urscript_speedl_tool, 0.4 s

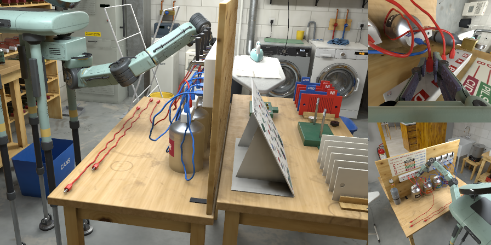R 132 316 1654, 26 70 67, 10 -71 70, 15. Base. Camera 1458, 1 36 93, 100 -3 0

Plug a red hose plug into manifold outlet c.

speedl(in_tool([-0.014, -0.003, 0.002, 0.00, 0.00, 0.00]), a=5)
rq_move(254)
set_base([0.000, 0.000, 0.000])
